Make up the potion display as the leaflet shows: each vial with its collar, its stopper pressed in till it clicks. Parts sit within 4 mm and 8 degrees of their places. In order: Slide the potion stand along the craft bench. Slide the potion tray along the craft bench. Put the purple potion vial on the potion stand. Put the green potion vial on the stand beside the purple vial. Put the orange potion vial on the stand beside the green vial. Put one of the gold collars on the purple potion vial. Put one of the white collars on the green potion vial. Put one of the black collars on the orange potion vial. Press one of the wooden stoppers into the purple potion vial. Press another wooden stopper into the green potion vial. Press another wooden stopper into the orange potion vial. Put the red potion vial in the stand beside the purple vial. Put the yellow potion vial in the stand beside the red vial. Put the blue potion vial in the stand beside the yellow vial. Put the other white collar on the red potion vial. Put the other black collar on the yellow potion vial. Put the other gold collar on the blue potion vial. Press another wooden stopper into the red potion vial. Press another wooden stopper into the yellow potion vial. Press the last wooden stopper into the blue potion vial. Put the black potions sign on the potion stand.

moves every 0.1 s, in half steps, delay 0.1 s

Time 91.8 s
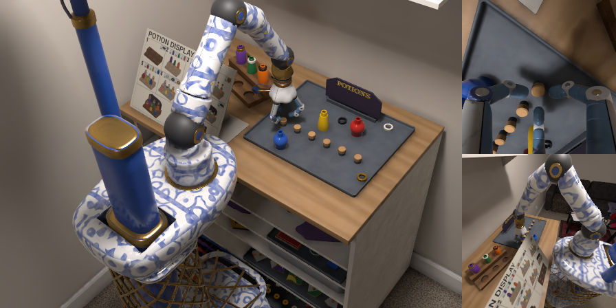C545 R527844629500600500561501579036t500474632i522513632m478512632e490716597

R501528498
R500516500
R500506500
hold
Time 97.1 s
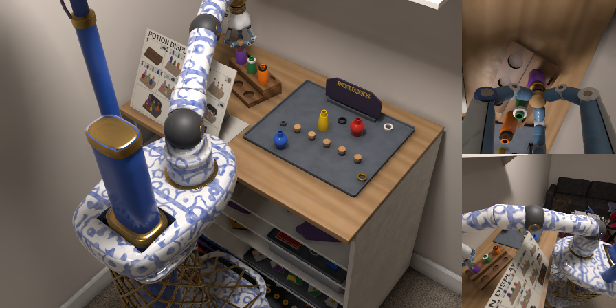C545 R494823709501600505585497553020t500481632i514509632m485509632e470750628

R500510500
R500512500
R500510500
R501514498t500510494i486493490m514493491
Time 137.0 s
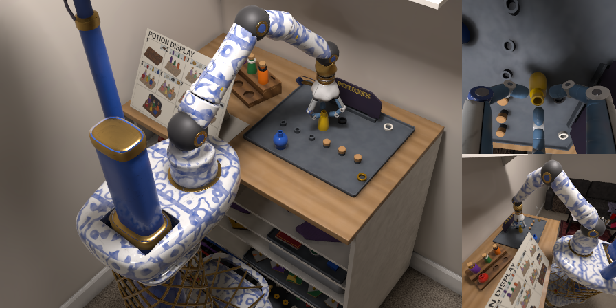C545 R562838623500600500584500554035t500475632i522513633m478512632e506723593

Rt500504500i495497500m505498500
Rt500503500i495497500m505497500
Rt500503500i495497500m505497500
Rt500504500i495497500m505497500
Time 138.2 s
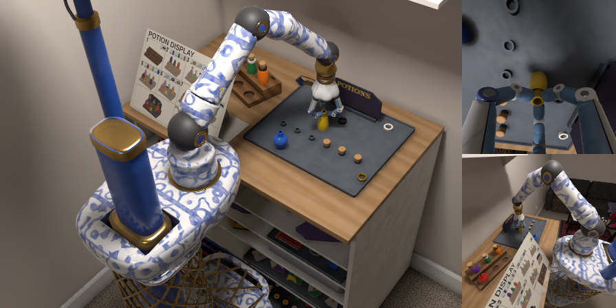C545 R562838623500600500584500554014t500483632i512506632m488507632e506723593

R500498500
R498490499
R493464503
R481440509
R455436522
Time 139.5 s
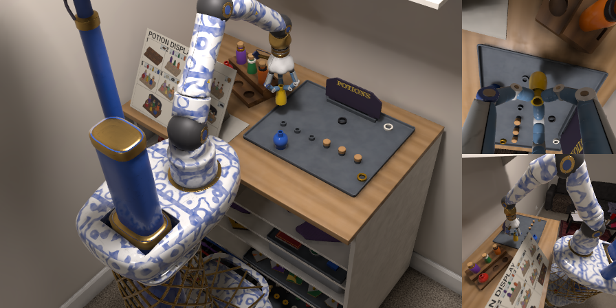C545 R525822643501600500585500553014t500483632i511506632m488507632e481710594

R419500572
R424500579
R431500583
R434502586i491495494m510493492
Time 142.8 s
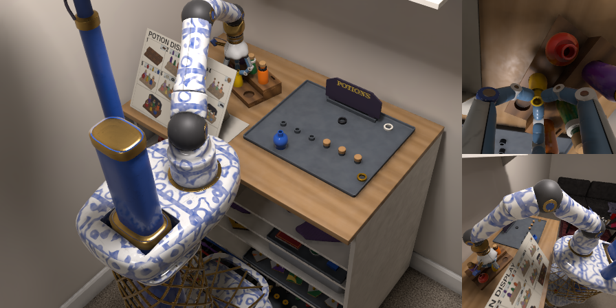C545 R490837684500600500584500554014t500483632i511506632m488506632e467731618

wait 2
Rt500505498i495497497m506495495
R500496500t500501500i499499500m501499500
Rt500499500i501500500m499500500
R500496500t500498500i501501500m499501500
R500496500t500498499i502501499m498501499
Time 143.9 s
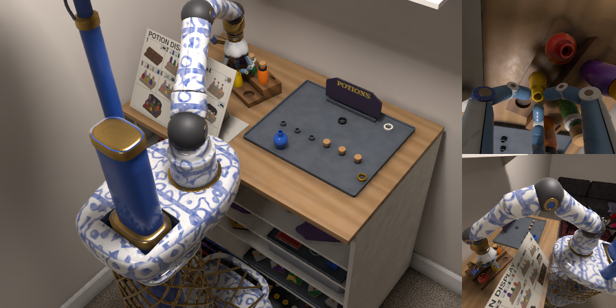C545 R490835684500600500584500554026t500476632i517509632m482509632e467730618

R527448455t500499500
R543462433
R553482415
R557496410497500500500
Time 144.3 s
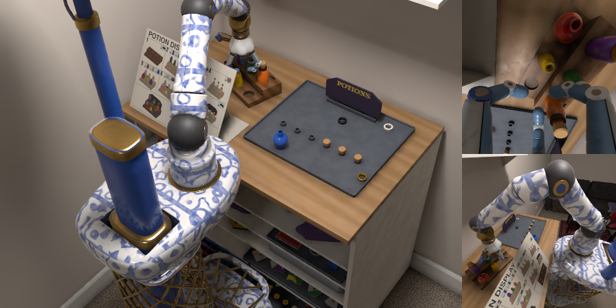C545 R497826673500600501584499554036t500474632i522513633m477512632e469720610

R559498407
R557500406
R556500405
R553502405
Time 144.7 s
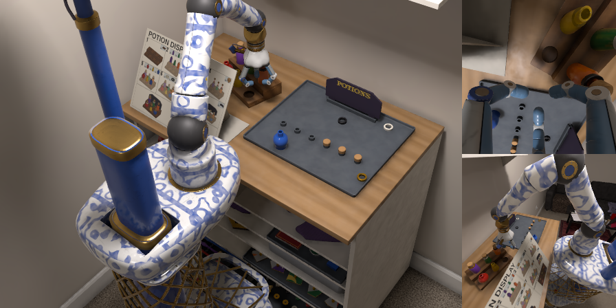C545 R509826653500600501584500554036t500474632i522513633m477512632e474712600

R551502404
R548500402
R544500401
R536500398
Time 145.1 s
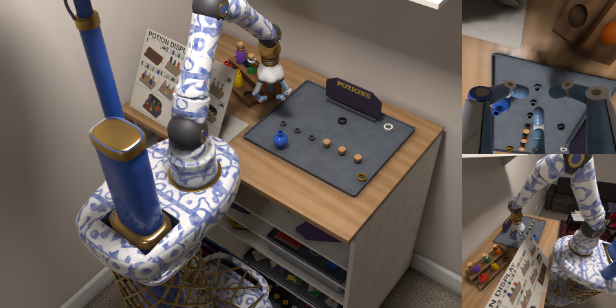C545 R519826632500600501584500554036t500474632i522513633m477512632e479706590

R529500398
R520502394
R513510399
R506526426
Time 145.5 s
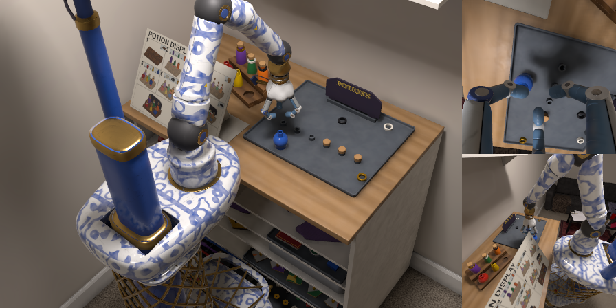C545 R525826610500600501584500554036t500474632i522513633m477512632e481701580

R502538460
R500528486
R501510496
hold
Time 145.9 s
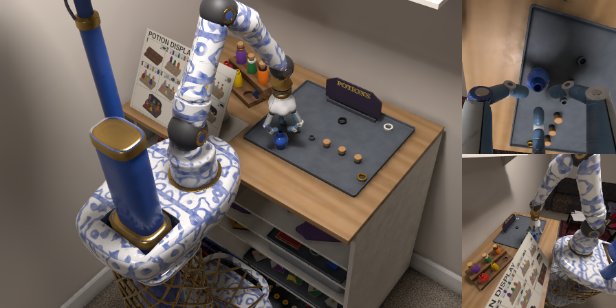C545 R525832602499600500584500554036t500474632i522513633m477512632e485702578

hold
R496514502498500499500
R492526504
R492532504
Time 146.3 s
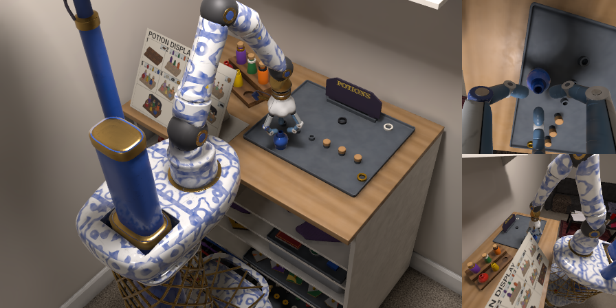C545 R524834602500600499584500554036t500474632i522513633m477512632e485702579

R497528500
R500518500
R500506500
hold
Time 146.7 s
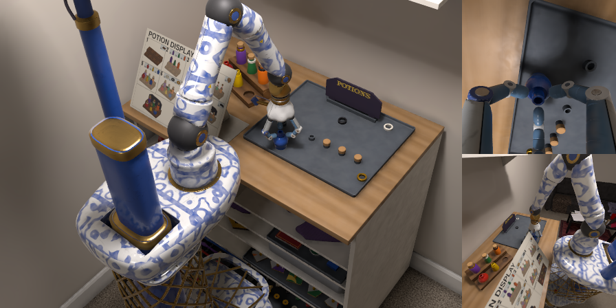C545 R524839602500600499584501554036t500474632i522513633m477512632e488705582

hold
Rt500504500i498499500m502499500
Rt500506500i496497500m504498500
Rt500506500i496497500
R500500500500502500500i496497500m504498500
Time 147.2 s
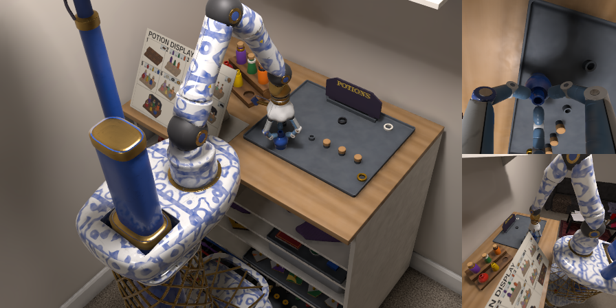C545 R524839602500600499584500554030t500478632i520511633m479511632e488705582

Rt500503500i495498500m504498500
Ri495498500m504498500
Rt500503500i495498500m504498500
Rt500504500i495497500m504498500
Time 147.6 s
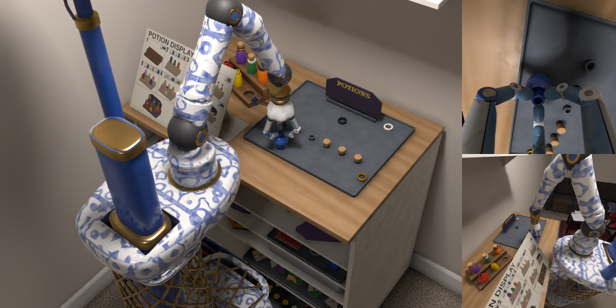C545 R524839602500600499585500553020t500482633i515509633m484509632e488705582

Rt500499500i495497500m504498500
Ri500500499m504498500
Rt500502498i497498497m502499498
Rt500507497i493496495m506497496
Rt500508496i492495494m506497495
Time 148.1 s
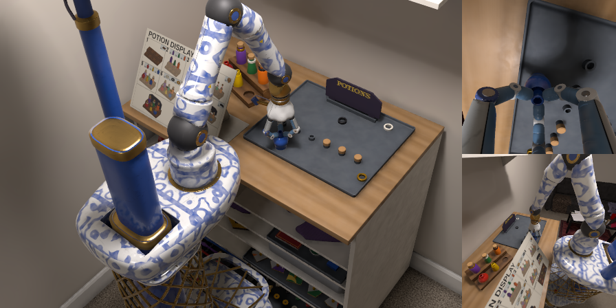C545 R524839602500600499585500553016t500482633i513508633m487507633e488705582

Rt500506497
R500498500i493495495
R500496500m506496496
R498494503
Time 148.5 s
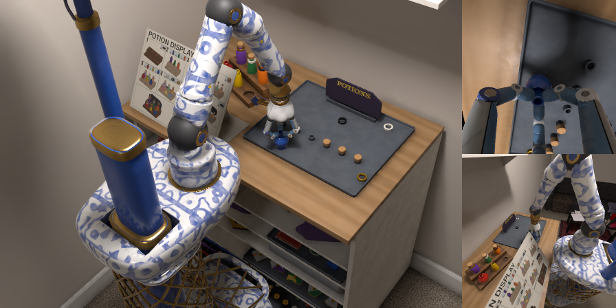C545 R524839602500600499585500553014t500484632i512507632m487507632e488705582

R491484523
R481476548
R471478575
R464484595t500506497i492494495m507496495
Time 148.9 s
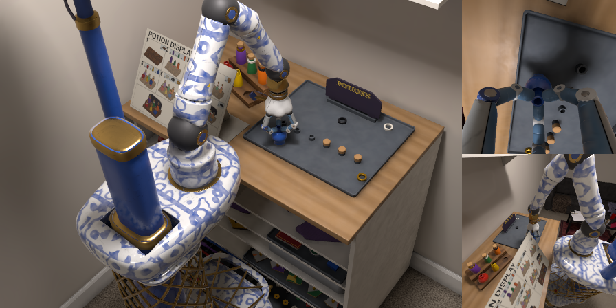C545 R522836607500600499585500553014t500484632i512507632m487507632e485704583

R461488603t500507496i491494494m508495494
R458488603i490493493m509495493
R460488601503500500500
R460488604
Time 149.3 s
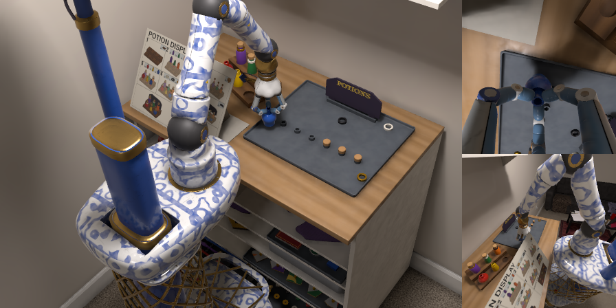C545 R514833628500600499585501553014t500484632i511507632m487507632e478707591

R461490603
R461488603
R461488603
R462490598
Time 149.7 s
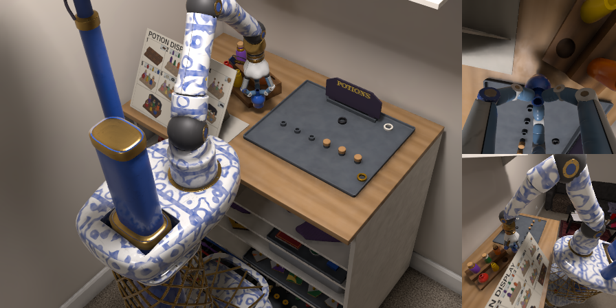C545 R506831650501600499585500553014t500484632i511507632m487507631e473712601

R470498577e480532538
R481504550
R491504526
hold
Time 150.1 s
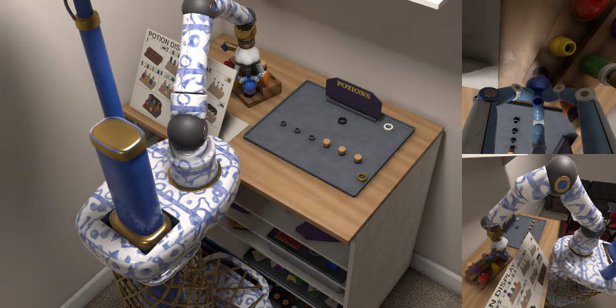C545 R500831667501600499585500553014t500484632i511507632m487507631e470719609

hold
hold
R501498498502500501500
hold
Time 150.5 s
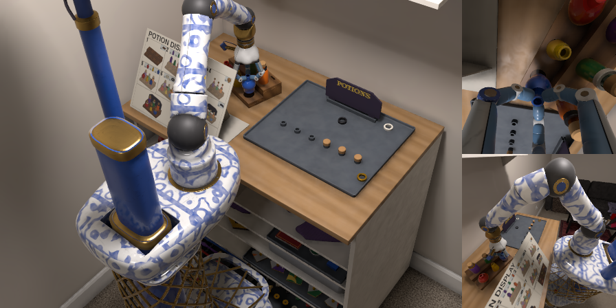C545 R500831668501600500585500553014t500484632i511507632m487507631e469719609

R500502500
R497508500
R497510500
R498510499
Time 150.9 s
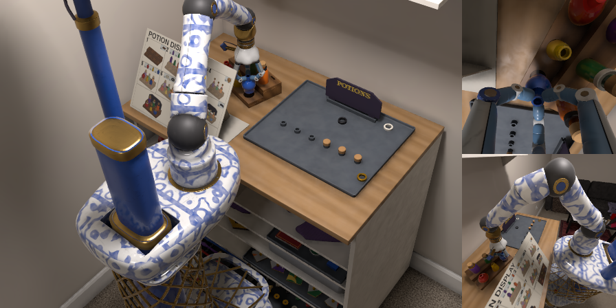C545 R499832668500600500585500553014t500484632i511507632m487507631e470719609

R498510499
R498512499t500508495i491493494
R498512499
R500510500
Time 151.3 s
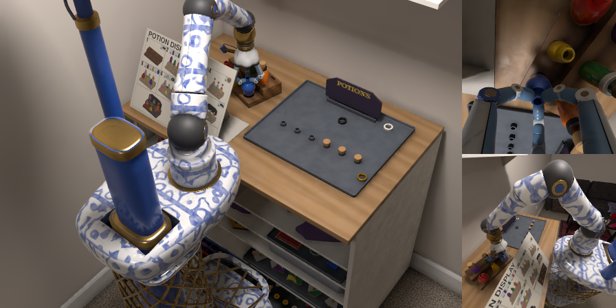C545 R499834668500600500585500553014t500484632i511507632m487507631e470721610

R500508500
R500510500
R500510500
R501510498
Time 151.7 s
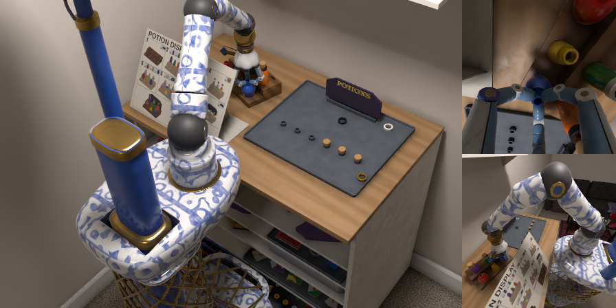C545 R499837668500600500585500553014t500484632i512507633m487507631e470722611

R501510498
R500510500502498501500
hold
R500498500500500500500
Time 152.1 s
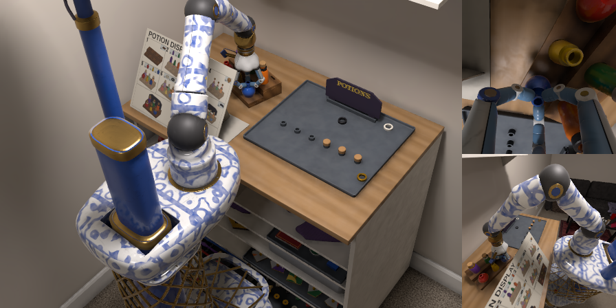C545 R499839668500600501585500553014t500484632i512507633m487507631e471723612

hold
Ri491493493m508494494
hold
hold
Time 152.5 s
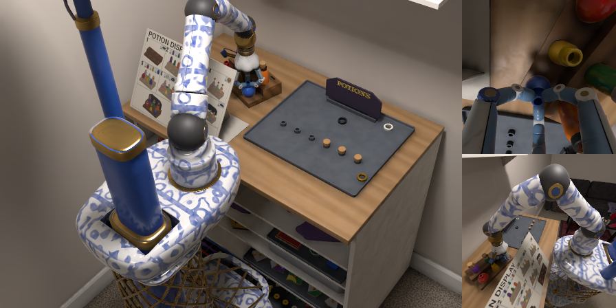C545 R499839668500600501585500553014t500484632i512507633m487507631e471723612

hold
Rt500506497i493495495m507495496
R500498500t500502499i497498499m502498499
R498496499t500499500i501500500m499500500
R498496499t500499500i501500500m499501500
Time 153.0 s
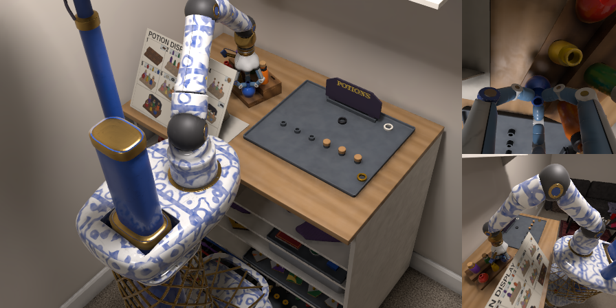C545 R499839668500600501585500553015t500484632i512507633m486507632e471723612

R500496500t500498499i502501499m499501499
R500494500t500498499i502501499m498501499
R501484498t500494500i506504500m495503500
R501470498t500493501i509505500m492505501
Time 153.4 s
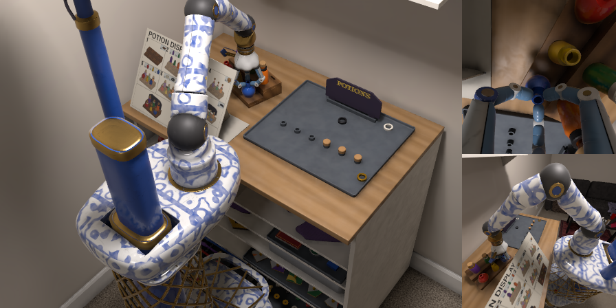C545 R499837668500600501585500553020t500481632i514508632m484508631e471722611

R507444497m494504501
R516420494t500497500
R535412488501502498500
R551420487503502500500
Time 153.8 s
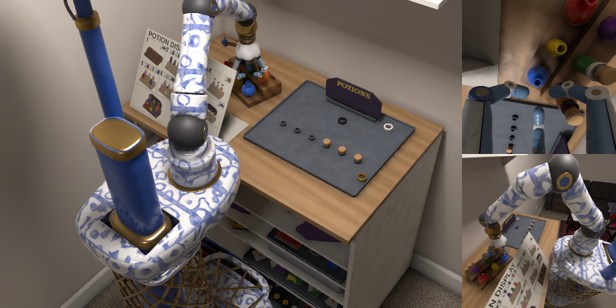C545 R501824668500600501585499553035t500474633i522513633m478512632e470717607

R539452491
hold
hold
hold
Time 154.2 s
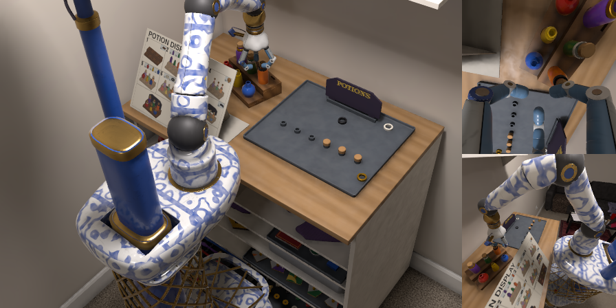C545 R508816666500600503585499552036t500474632i523513633m478513633e472713602

hold
hold
R541482490502504497500t500506500i495498500m504498500
R583466480505506496500
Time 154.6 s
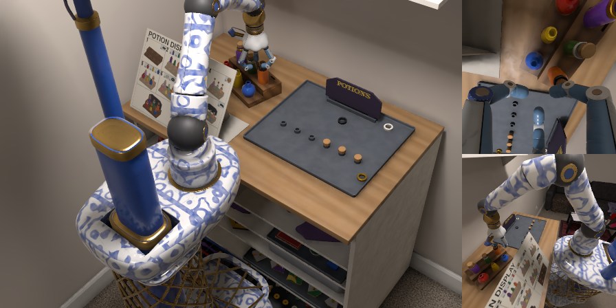C545 R508816666500600502585498552036t500474632i523513633m478513633e472713602

R602466474507504497500i495498500m504498500
R602476474506504499500t500503500i496497500m504498500
R602486474507504497500t500502500i496497500m504498500
R602494474505504496500t500503500i496497500m504498500
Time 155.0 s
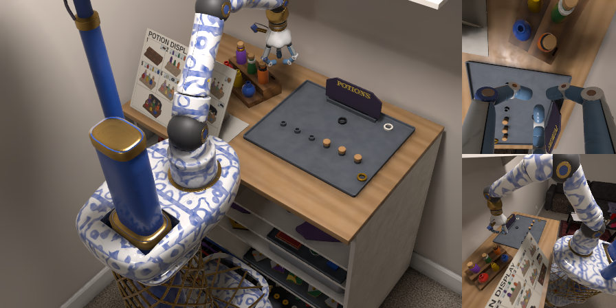C545 R530809661502600507587495549024t500480632i517510633m483510633e480712599

R604498471505504496500t500503500i495497500m504497500
R604500471507504497500t500504500i495498500m504497500
R600498466507504497500t500504500i495497500m504497500
R600498461508506496500t500504500i495497500m505498500
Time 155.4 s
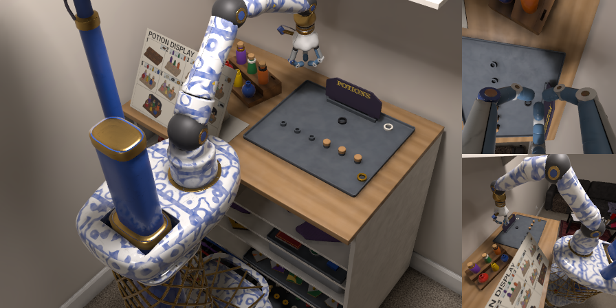C545 R552809655504599511588491546013t500484633i512507633m487507633e491716597

R597500457508506496500t500504500i495497500m505498500
R597500454505504496500t500504500i495497500m505498500
R595498450505504496500t500505500i495497500m505497500
R593500446507504497500t500505500m505497499
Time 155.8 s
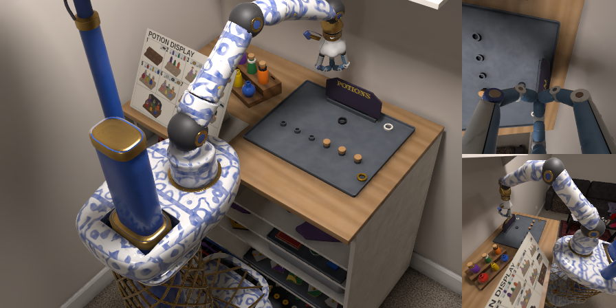C545 R573809646506599515590488542002t500489633i506504633m492505633e502721594

R591504442508504496500t500505500m504498499
R589508441508506496500t500501499i496498497m503499498
R586518441505506496500t500503497i494497495m505497496
R584530444505504496500
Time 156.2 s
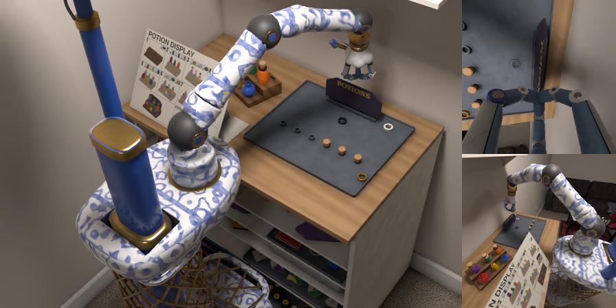C545 R592810633509598520591484538000t500492633i506503635m493504634e513727588

R579544448505504496500t500503498i495497496
R574558452505504496500
R562572461505502496500
R549586469504502498500
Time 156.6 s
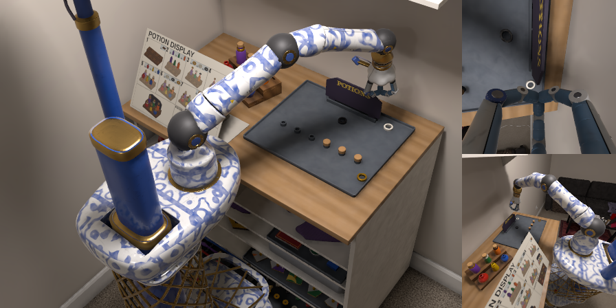C545 R609821622511597523592482535000t500492633i506503634m493503633e525739582

R535596478504502498500
R524598487
R513584495
R507564497i496497496m504498497
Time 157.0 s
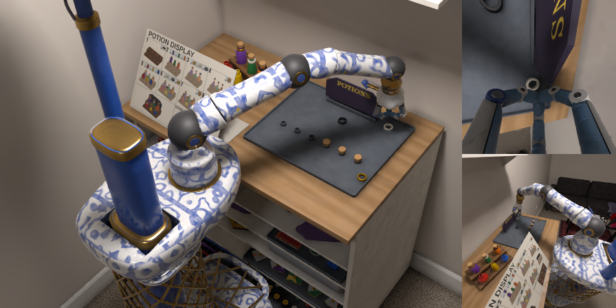C545 R615841618511596525592481534000t500492633i506503634m493503633e533755579

R501534498
R500512500
hold
Rt500502499
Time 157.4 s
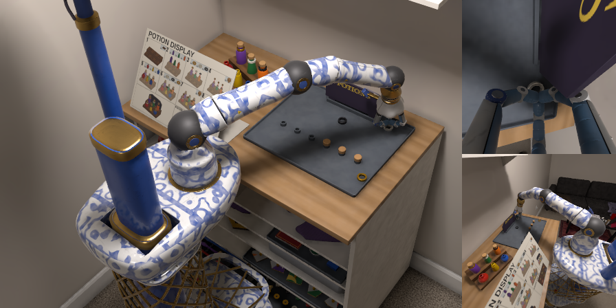C545 R616847618512596525592480534000t500492633i506503634m494503633e535760579

R500500500
R500508500
R500518500
R502522501i496498497m503498497
R502520501501500498500
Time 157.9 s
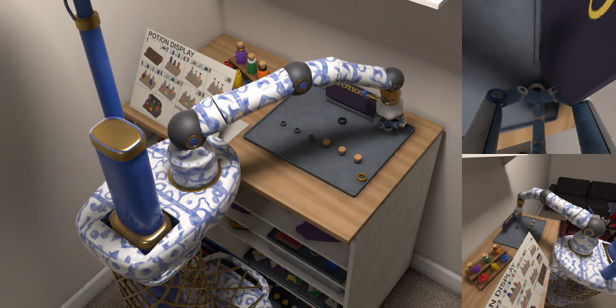C545 R616850618512596525592480534000t500492633i506503634m494503633e535761579

R500512500i497497497
R497506498t500502499i496497496m504497497
R493506490t500503498i494496495m506496496
R487506481i493496495
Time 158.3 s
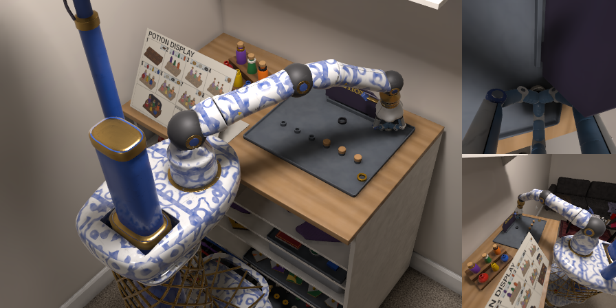C545 R616852618513596525592479534000t500493632i506503633m493504633e535762579

R483504476t500503498m507496495
R481504474m507496496
R481504474
R481504474t500504499e494474498
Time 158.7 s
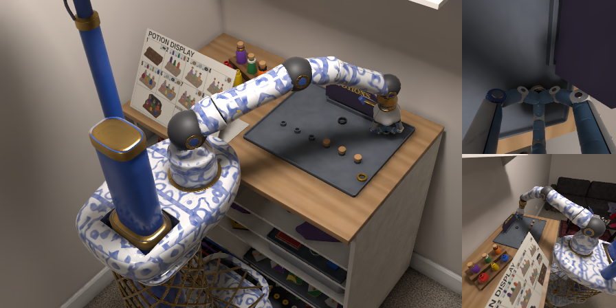C545 R613852614513596525592479534000t500493631i506503633m494504632e534755577

R481506474i492495496m507496496
R481506474i492495495
R483506473
R483506476
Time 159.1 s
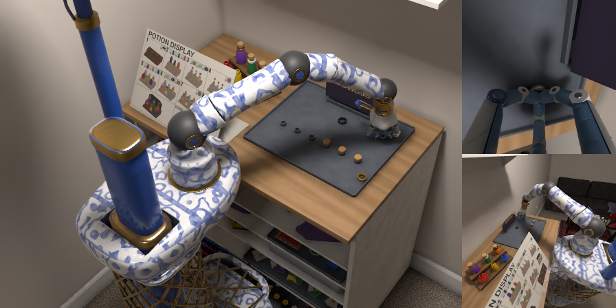C545 R609851608513596525592479534000t500493632i506504634m494504633e532749576

R489506485
hold
hold
hold
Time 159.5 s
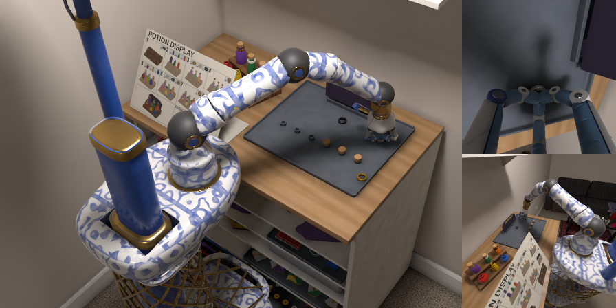C545 R607851605513596525592479534000t500493632i506504634m494504633e532746575

R498486499499498502500
R500470500496494502500t500498499i499499497m501499497
R502468501489484502500t500487501i510506499m490506499
R500480503482476504500t500483501i517510499m483510499
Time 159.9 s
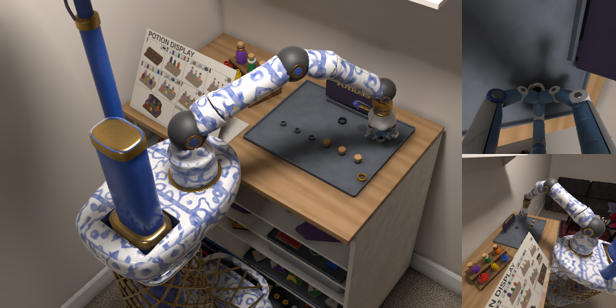C545 R607847605511597523591481537000t500491632i506503633m493504633e531745575

R500490503479472505500t500482502i517510500m484510501
R502496504479472505500m489506501
R500500503479472505500t500495500
R500504503479472505500t500499499
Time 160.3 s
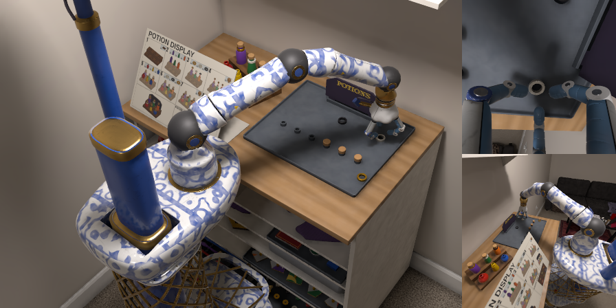C545 R607846605504599511581491557038t500472634i523513632m477513633e532750579

R502508504484478506500
R500512503488484503500
R500508500492490501500
hold
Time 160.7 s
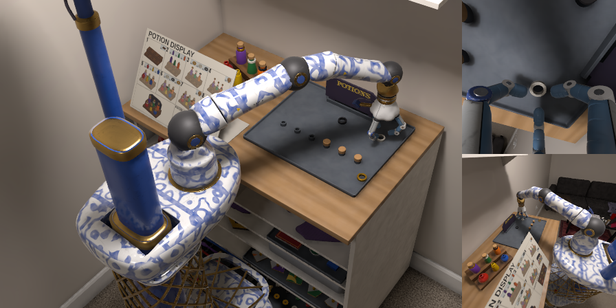C545 R607848606500600500571500570040t500472633i524514632m476514633e533759582

R500500500500500500500
hold
hold
hold
R500514500
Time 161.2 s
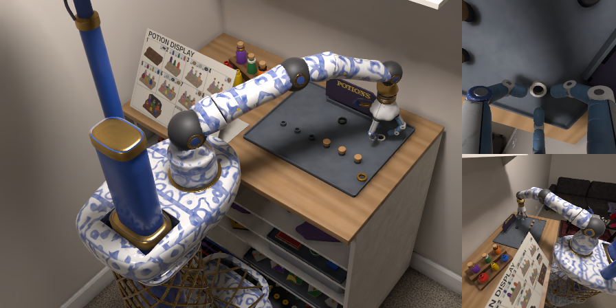C545 R607848606499600500571501570040t500472633i524514632m476514633e533760582

R500528500501500498500
R500534500
R500530500
R500518500
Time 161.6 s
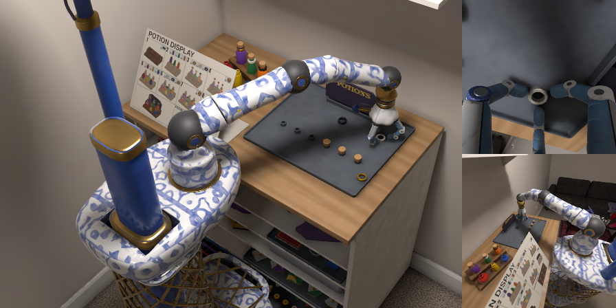C545 R607853606500600500571500570040t500472633i524514632m476514633e533762582

hold
hold
Rt500506500i496498500m504498500
hold
Rm504498500
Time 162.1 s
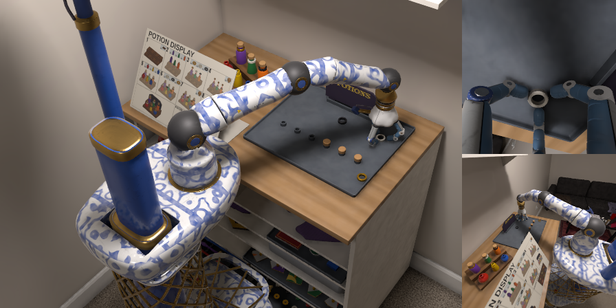C545 R607854606500600500571500570036t500475632i523513632m477513632e534763582

Rt500502501i496498501m504498501
Rt500502501m504498501
Ri496498501
Rt500499500i499499500m501499500
